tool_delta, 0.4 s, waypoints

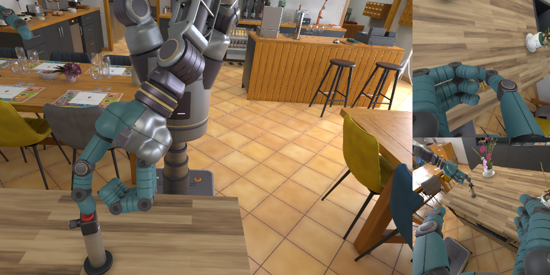R -617 183 754, 51 47 -72, -85 13 -52, 202, tips 0 -119 232, 37 116 235, 0 116 235, -37 116 235. L -210 414 398, -49 77 -42, -87 -46 18, 0, tips 0 0 231, 37 -18 173, 0 -18 173, -37 -18 173. Camera 626, 4 51 86, 100 -7 0

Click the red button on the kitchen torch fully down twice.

R500500501500500500500 L489490516500501500500t500499501i500500500m500499501r500500500
